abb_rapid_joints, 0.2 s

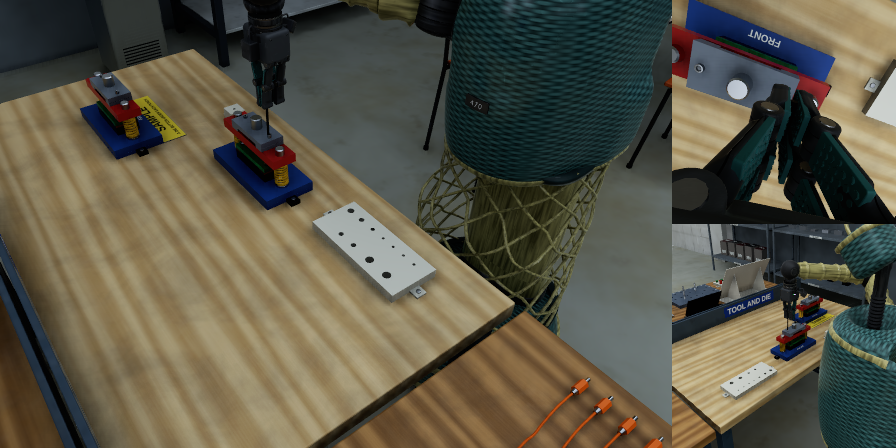R joints 101 62 98 126 -75 -101 -114, 566 -247 1039, 1 0 -100, 0 100 0, 4. Torso joints 561. Base. Camera 1162 624 1632, -50 -56 -67, -75 66 1
MoveAbsJ [101.2,61.7,98.0,126.0,-75.5,-100.9,-113.7], vmax, fine, tool0;
g_MoveTo 3.7;
Set_torso [561.2];
Set_base [0.0,0.0,0.0];

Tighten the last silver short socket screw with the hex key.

MoveAbsJ [100.0,61.3,98.7,125.9,-75.7,-101.3,-102.8], vmax, fine, tool0;
g_MoveTo 0.0;
Set_torso [563.7];
